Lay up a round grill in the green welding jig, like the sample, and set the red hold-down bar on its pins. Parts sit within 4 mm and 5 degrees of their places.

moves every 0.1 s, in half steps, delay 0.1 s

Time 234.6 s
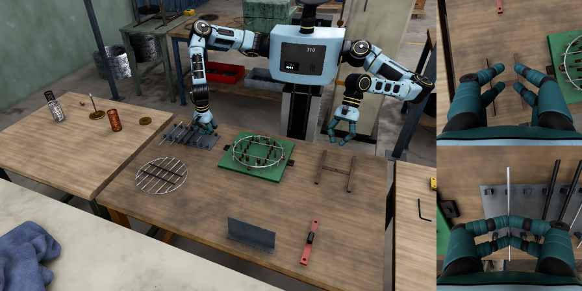C537 R474705539500600500409500542000t519495608i519506608m481506608r481495608e475609604 L604675476470585457418500557015t519515631i519485631m481485631r481515631e691649521

hold
hold
hold
R502508502
R502518502
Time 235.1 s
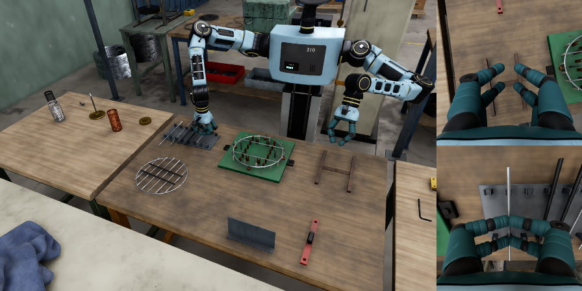C537 R474706540500600500409500542000t519495608i519506608m481506608r481495608e474609603 L604675476470585457418500557015t519515631i519485631m481485631r481515631e691649521

R500526502
R500530502
R500526502
R502520502
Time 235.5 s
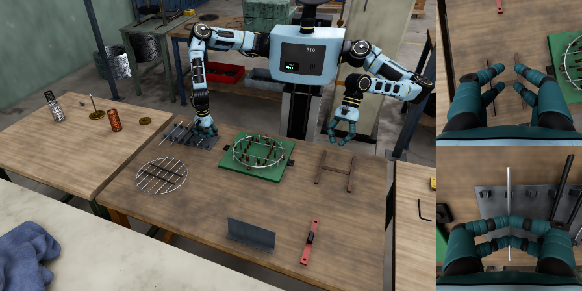C537 R474711539500600501409500542000t519495608i519506608m481506608r481495608e474610601 L604675476470585457418500557015t519515631i519485631m481485631r481515631e691649521

hold
Rm500499500r500501500
R500500502
hold
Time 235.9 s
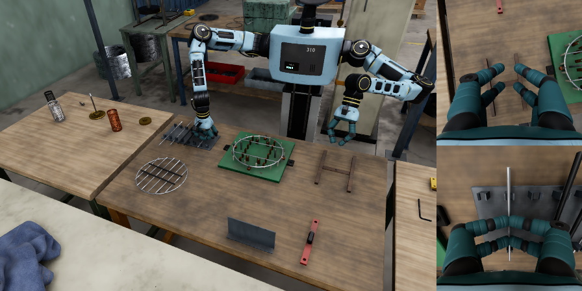C537 R474713539500600500409500542000t519495608i519506608m481506608r481495608e474611600 L604675476470585457418500557015t519515631i519485631m481485631r481515631e691649521

hold
Ri500499499
Rt500500499i500500499m500500499r500500499
Rt500498500i500502500m500502500r500498500
Rt500495500i500505500m500505500r500495500
Rt500491501i500508501m500508501r500491501
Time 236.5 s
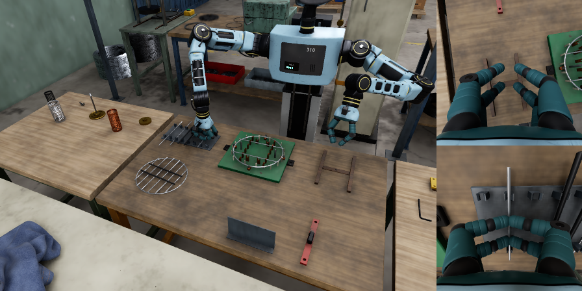C537 R474713539500600500409500542000t519494607i519506608m481506608r481494608e474611600 L604675476470585457418500557015t519515631i519485631m481485631r481515631e691649521

Ri500507501m500507501
Ri500505501m500505501
hold
R500492502
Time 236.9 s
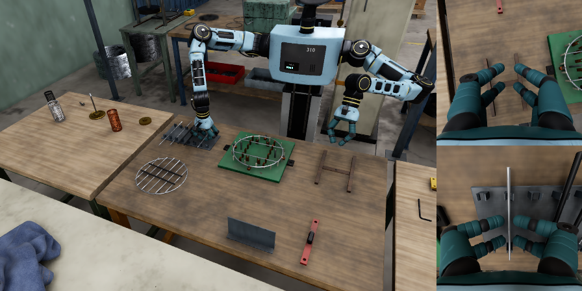C537 R474713539500600500409500542012t519486608i519514609m481514609r481486609e474611600 L604675476470585457418500557015t519515631i519485631m481485631r481515631e691649521

R500478502i500501500m500501500r500499500
R500460502
R502442502
R502436502
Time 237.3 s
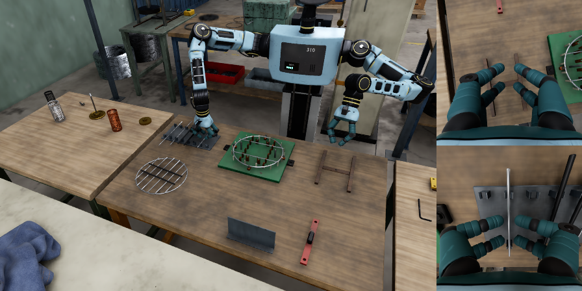C537 R473710539500600500409500542014t519485609i519515609m481515609r481485609e474610602 L604675476470585457418500557015t519515631i519485631m481485631r481515631e691649521

R502438502
R500452502500500500500
R500472502
hold
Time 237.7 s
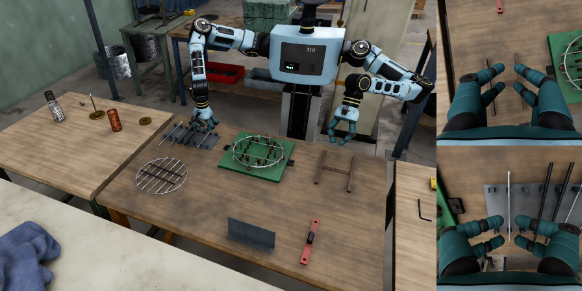C537 R474700539500600500409500542014t519485609i519515609m481515609r481485609e475607607 L604675476470585457418500557015t519515631i519485631m481485631r481515631e691649521

hold
hold
Rt500498503i500502503m500502503r500498503
Rt500488514i500512514m500512514r500488514
Rt500471522i500531522m500531522r500469522
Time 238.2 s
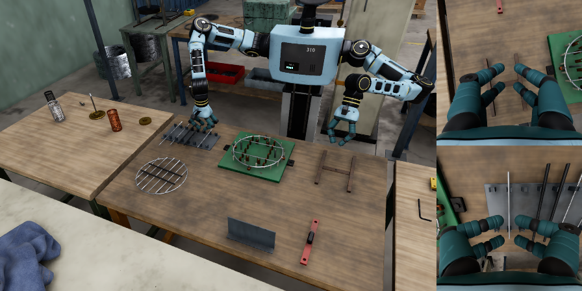C537 R473698539500600500409500542015t519485609i519516609m481516610r481484609e475606607 L604675476470585457418500557015t519515631i519485631m481485631r481515631e691649521

Rt500460519i500543519m500543519r500457519
Rt500463508i500538509m500538509r500462509
Ri500522502m500522502r500478502
Rt500490499i500511499m500511499r500489499
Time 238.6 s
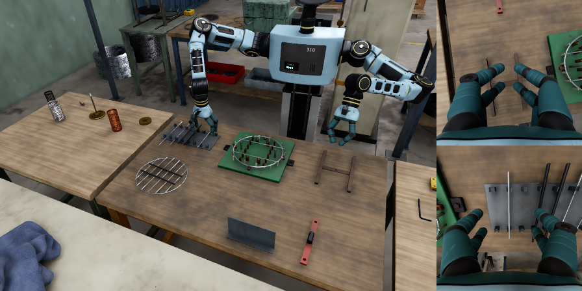C537 R474698539500600500409500542094t519444633i519555632m481555633r481445632e475606607 L604675476470585457418500557015t519515631i519485631m481485631r481515631e691649521

Rt500496499i500505499m500505499
hold
R502496502498500502500t500512500i500489500m500489500r500511500
R500492502493500504500m500489500
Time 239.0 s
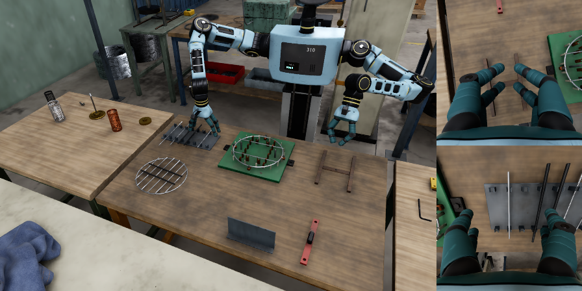C537 R474698539500600500409500542112t519434631i519565631m481565631r481434631e475606607 L604675476470585457418500557015t519515631i519485631m481485631r481515631e691649521

R500488502489500505500t500511500i500489500m500489500r500511500
R500486502487500505500t500510499i500490499m500491499r500510499
R500486500487500507500t500511499i500490499m500490499r500510499
R500486500487500507500t500511500i500489500m500490500r500510500
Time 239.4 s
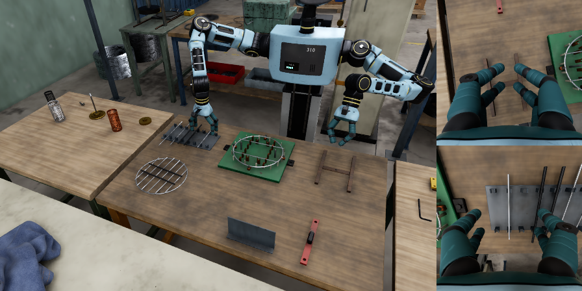C537 R473697539497600494409500542087t519449631i519552632m481553632r481448632e474606611 L604675476470585457418500557015t519515631i519485631m481485631r481515631e691649521

R500486500487500507500t500512500i500488500m500489500r500511500
R500484500487500505500t500513500i500488500m500488500r500512500
R500484502485500505500t500512500i500489500m500489500r500511500
R498484500485500507500t500512500i500488500m500489500r500512500
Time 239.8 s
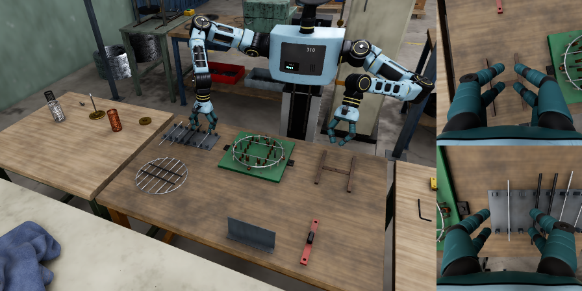C537 R473694539493599486409500542058t519464631i519539631m481540631r481461631e474607615 L604675476470585457418500557015t519515631i519485631m481485631r481515631e691649521

R498486502485500507500t500512500i500488500m500488500r500512500
R500486500485500507500t500512500i500488500m500488500r500512500
R500486500485500507500t500505500i500487500m500487500r500513500
R500486500485500507500t500505500i500494500m500488500r500508500
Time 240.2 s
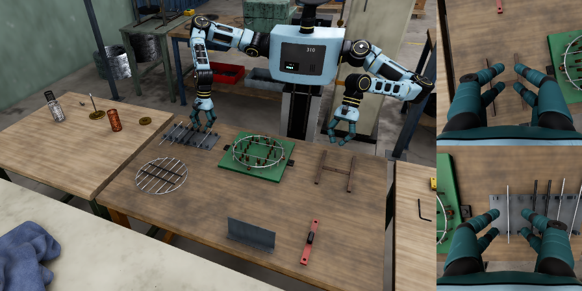C537 R473692538489597477409500542030t519479631i519525631m481527632r481474631e474609622 L604675476470585457418500557015t519515631i519485631m481485631r481515631e691649521

R500486500485500507500t500504500i500494500m500494500r500506500
R500488500485500507500t500502500i500496499m500496499r500504499
R500490498485500507500t500508497i500486495m500488495r500513495
R500492498485500507500t500501500i500498500m500498500r500502500
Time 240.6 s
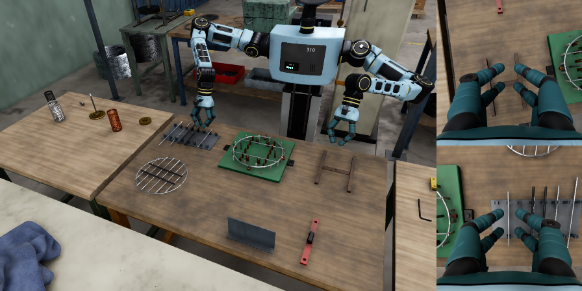C537 R472689538485594468409500542016t519484631i519517631m481517631r481483631e473612627 L604675476470585457418500557015t519515631i519485631m481485631r481515631e691649521

R497494497485500507500
R497494497485500507500
R500498498487500505500
R502506500487500505500t500499500
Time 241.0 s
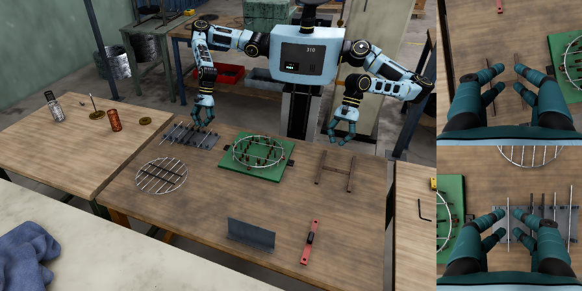C537 R472688537481590460409500542012t519486631i519514631m481514631r481486631e473616631 L604675476470585457418500557015t519515631i519485631m481485631r481515631e691649521

R503512503489500505500m500501500
R503516503491500504500
R503516503493500504500
R505516503493500504500
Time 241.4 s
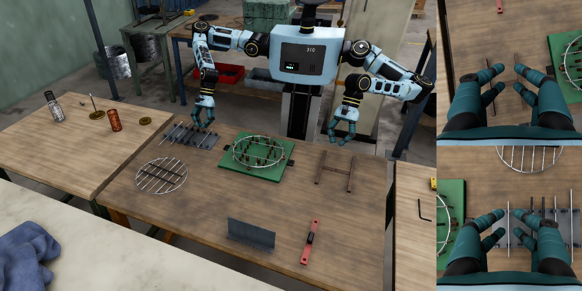C537 R471690536478586453409500542013t519485631i519515631m481515631r481485631e473618634 L604675476470585457418500557015t519515631i519485631m481485631r481515631e691649521

R503514503
R503512503
R503510503
R503510503
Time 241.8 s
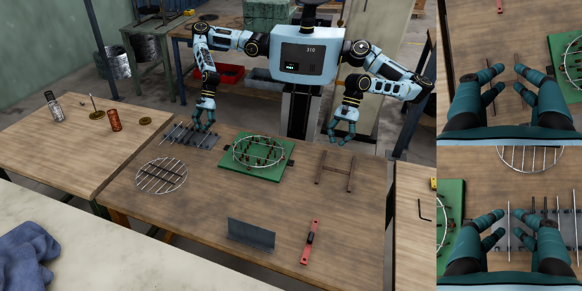C537 R472693536477584451409500542014t519485631i519515631m481515631r481485631e473619634 L604675476470585457418500557015t519515631i519485631m481485631r481515631e691649521

R501508504
hold
R501502504
hold
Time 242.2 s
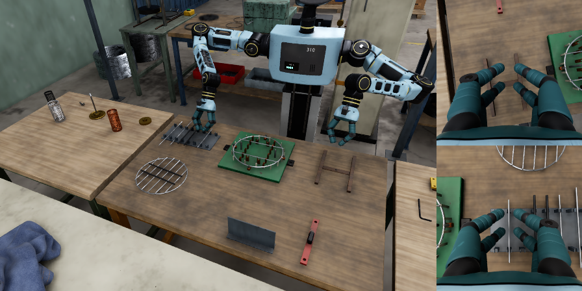C537 R472695536477584451409500542014t519485631i519515631m481515631r481485631e473620634 L604675476470585457418500557015t519515631i519485631m481485631r481515631e691649521

hold
hold
R502508502
R503520503
R501534504
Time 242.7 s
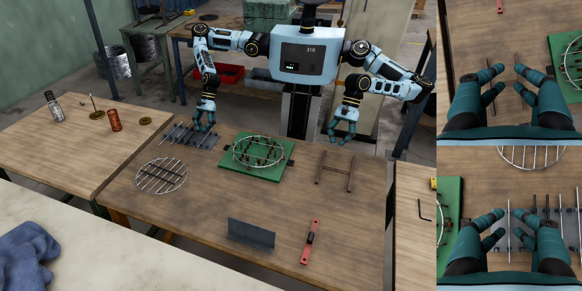C537 R472696536477584451409500542014t519485631i519515631m481515631r481485631e473621634 L604675476470585457418500557015t519515631i519485631m481485631r481515631e691649521

R501542504498500500500
R501544504
R503540503
R503532503
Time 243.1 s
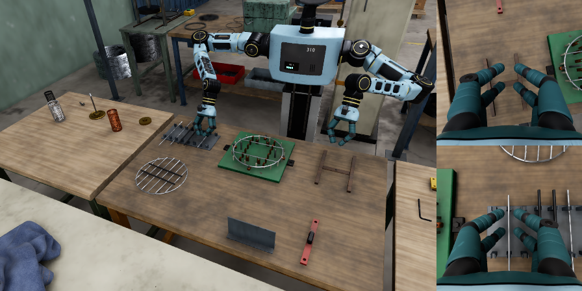C537 R472703537477584450409500542014t519485631i519515631m481515631r481485631e473630635 L604675476470585457418500557015t519515631i519485631m481485631r481515631e691649521

R502522502
hold
hold
hold
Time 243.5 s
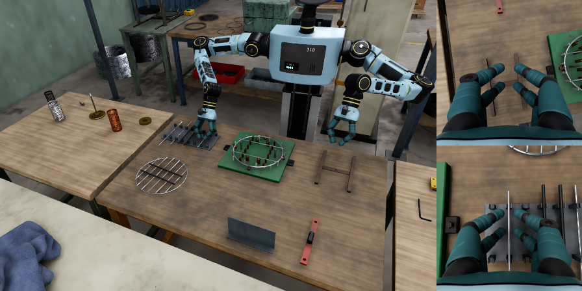C537 R472707537477584450409500542014t519485631i519515631m481515631r481485631e473637636 L604675476470585457418500557015t519515631i519485631m481485631r481515631e691649521

hold
Rt500505500i500495500m500495500r500505500
hold
Rt500505500i500495500m500495500r500506500
Rt500505500i500495500m500494500r500506500
Rt500505500i500495500m500495500r500505500
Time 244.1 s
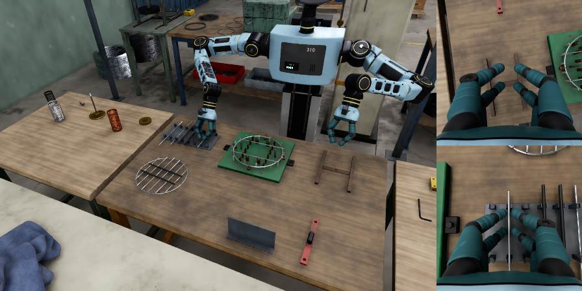C537 R472707537477584450409500542005t519489631i519510631m481511631r481490631e473637636 L604675476470585457418500557015t519515631i519485631m481485631r481515631e691649521

Rt500505500i500495500m500497500r500503500
Rt500501499i500497498m500495498r500505498
R500500502t500504497i500492495m500490495r500510495
Rt500501498i500496497m500494497r500506497
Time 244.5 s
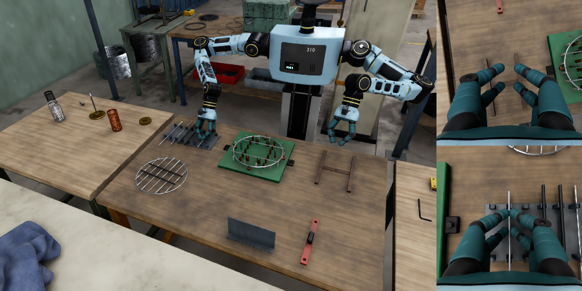C537 R472707537477584450409500542000t519493631i519507632m481509632r481492632e473637636 L604675476470585457418500557015t519515631i519485631m481485631r481515631e691649521

Rt500501499
Ri500497499
hold
Re499494494
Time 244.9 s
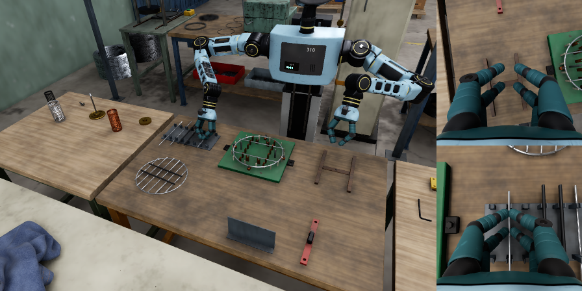C537 R472707537477584450409500542000t519493630i519506630m481508631r481492631e473637636 L604675476470585457418500557015t519515631i519485631m481485631r481515631e691649521

R500492502 Le498506500
R500478502
R502458502500494500500
R506438499500482500500
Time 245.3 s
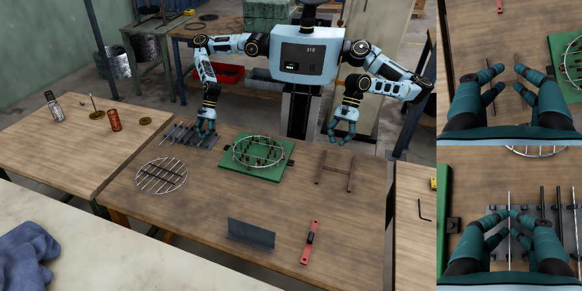C537 R472704536477584450409500541000t519493630i519506630m481508631r481492631e473632635 L604675476470585457418500557015t519515631i519485631m481485631r481515631e690650521

R513428493500472500500
R525432482500462500500
R537444471500458500500
R545460461500456500500
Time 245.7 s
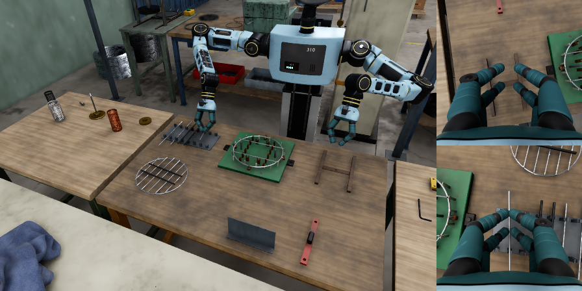C537 R475693534486584447403500525000t519493630i519506630m481508631r481492631e473621635 L604675476470585457418500557015t519515631i519485631m481485631r481515631e690650521

R548472456500456500500e504672491
R549480456500456498500e512670473
R555486453500454500500
R560492449500454500500
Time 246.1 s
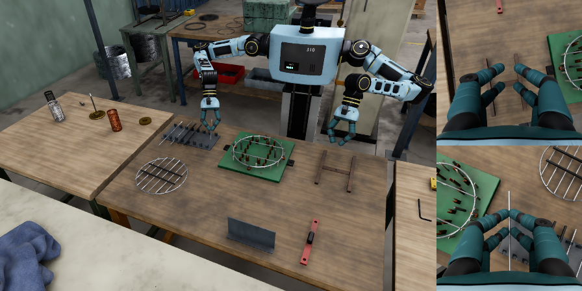C537 R483688526501584446400500498000t519493630i519506630m481508631r481492631e474643634 L603675476470585457418500557015t519515631i519485631m481485631r481515631e690650521

R560494449498454500500
R560496449498456500500
R557496452498456500500
R557498452500456500500
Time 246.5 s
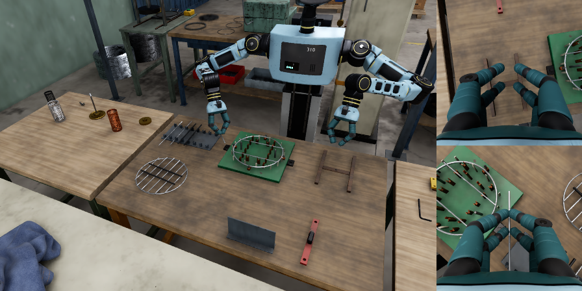C537 R496688516518584448406500467000t519493630i519506630m481508631r481492631e477659619 L604675476470585457418500557015t519515631i519485631m481485631r481515631e690650521

R555498453500456500500
R557498452500456500500
R555498453498456500500
R555498453498456500500
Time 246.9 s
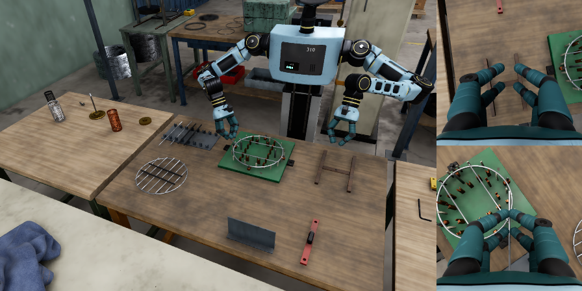C537 R505688508530584455416500445000t519493630i519506630m481508631r481492631e479663608 L604675476470585457418500557015t519515631i519485631m481485631r481515631e690650521

R555500453498456500500
R555500455500456500500
R555502455500456500500
R555502455500456500500
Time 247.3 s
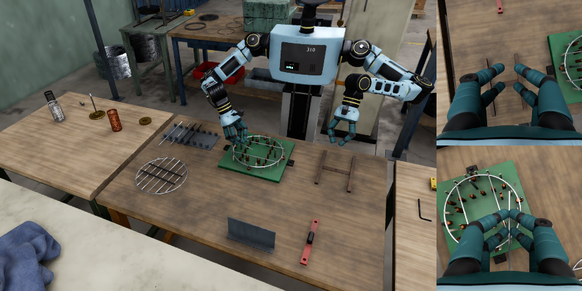C537 R515688500541584465435500424000t519493630i519506630m481508631r481492631e484665594 L604675476470585457418500557015t519515631i519485631m481485631r481515631e690650521

R555508455498460500500
R555514453498466500500
R546522459498474500500
R531528474
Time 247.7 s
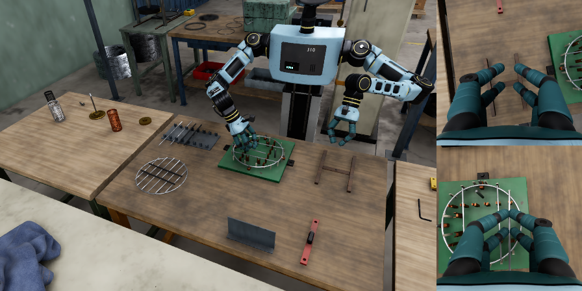C537 R525690491549584476455500411000t519493630i519506630m481508631r481492631e491663580 L604675476470585457418500557015t519515631i519485631m481485631r481515631e690650521

R516526488
R506516499
hold
hold
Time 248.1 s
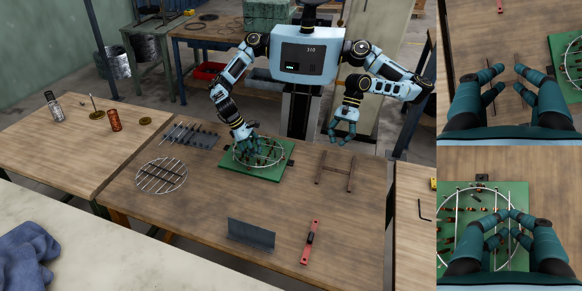C537 R528694488550584478459500409000t519493630i519506630m481508631r481492631e495664576 L604675476470585457418500557015t519515631i519485631m481485631r481515631e691650522

hold
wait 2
R497498503
hold
hold
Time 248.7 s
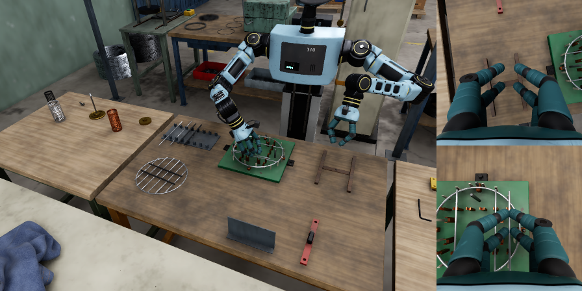C537 R528694488549584477459500409000t519493630i519506630m481508631r481492631e495664576 L604675476470585457418500557015t519515631i519485631m481485631r481515631e690650522

hold
R501512504
R501526504
R501538506
R501542504
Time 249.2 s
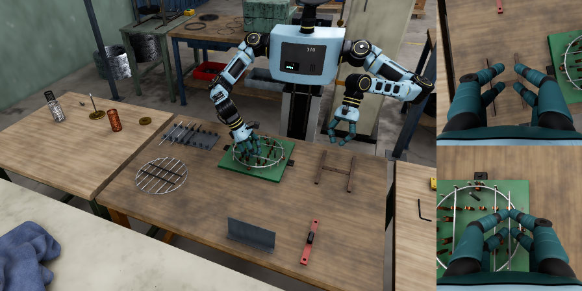C537 R528696489549584477459500409000t519493630i519506630m481508631r481492631e495665577 L604675476470585457418500557015t519515631i519485631m481485631r481515631e690650522

R501536504
R501528504
R500514502
R500506502
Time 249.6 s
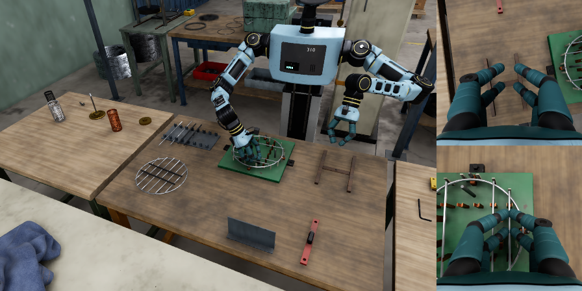C537 R528703489550584477459500409000t519493630i519506630m481508631r481492631e496667578 L604675476470585457418500557015t519515631i519485631m481485631r481515631e690650522

hold
hold
hold
Rt500501500i500498499m500496498r500504498
Rt500497500i500503500m500501499r500499499
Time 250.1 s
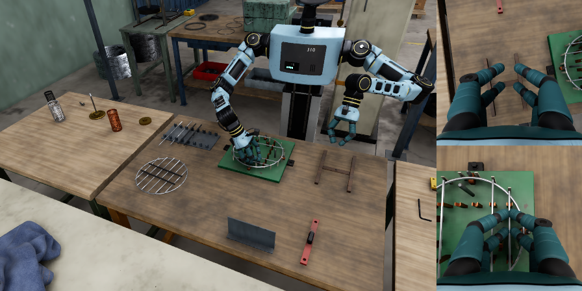C537 R528704489549584477459500409000t519493630i519506630m481508631r481492631e496667578 L604675476470585457418500557015t519515631i519485631m481485631r481515631e690650522

Rt500493501i500508501m500506500r500494500
Rt500492501i500509501m500507500r500492500
hold
hold
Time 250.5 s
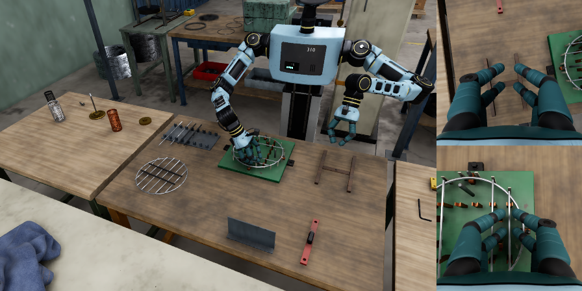C537 R528704489549584477459500409011t519486631i519513631m481514631r481486631e496667578 L604675476470585457418500557015t519515631i519485631m481485631r481515631e690650522

hold
hold
R498490502
R498472502
R495450505500508500500
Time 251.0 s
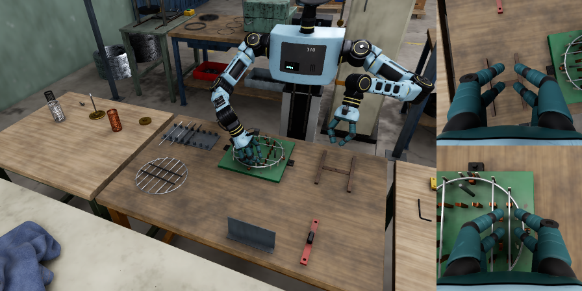C537 R528703489549584477459500409015t519484631i519516631m481516631r481484631e496667578 L604675476470585457418500557015t519515631i519485631m481485631r481515631e690650522

R488432511500520500500
R474432522500530500500
R459444536500538500500
R445460547500542498500
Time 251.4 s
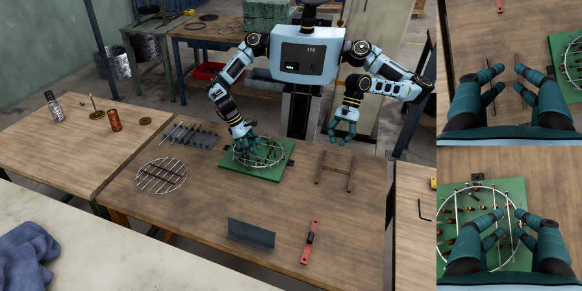C537 R525692491546584471447499415015t519484631i519516631m481516631r481484631e492665580 L604675476470585457418500557015t519515631i519485631m481485631r481515631e691650522

R438474553500544498500e455496574
R434484554500544498500
R435492556500544500500
R433496556502544500500
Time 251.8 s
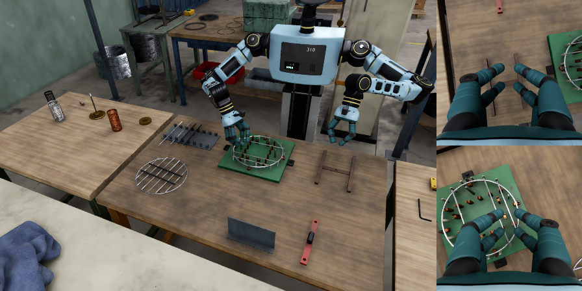C537 R513687500536584459426499433015t519484631i519516631m481516631r481484631e485665593 L604675476470585457418500557015t519515631i519485631m481485631r481515631e691650522

R433498556502544500500
R433500556500544500500
R433500556500542500500
R435500556500542500500
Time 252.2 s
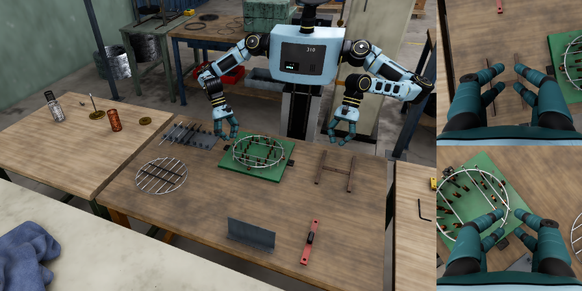C537 R501687509524584450410499456015t519484631i519516631m481516631r481484631e479663608 L604675476470585457418500557015t519515631i519485631m481485631r481515631e690650522

R433500556500544500500
R433500556500544500500
R433500556500544500500
R433498558502544500500
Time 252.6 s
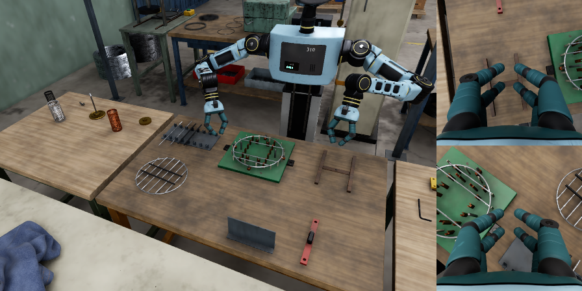C537 R486687520508583445401500485015t519484631i519516631m481516631r481484631e475654626 L604675476470585457418500557015t519515631i519485631m481485631r481515631e690650521

R431498559502546500500
R437498555500542500500e484340549 Le498500498
R447500547500536500500e492306520
R452500544500532500500e506330507
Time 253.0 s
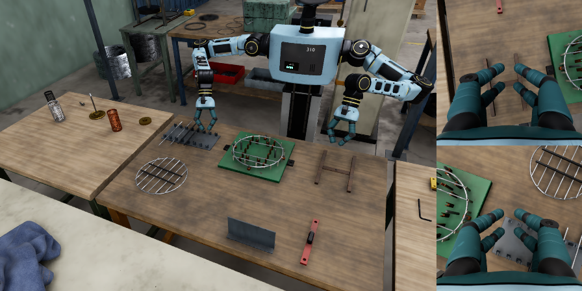C537 R475688528495583445400500509015t519484631i519516631m481516631r481484631e473639634 L603675476470585457418500557015t519515631i519485631m481485631r481515631e690650521

R449500546500536500500e516384507
R441502554500540500500
R436510560500538500500
R436518560500532500500
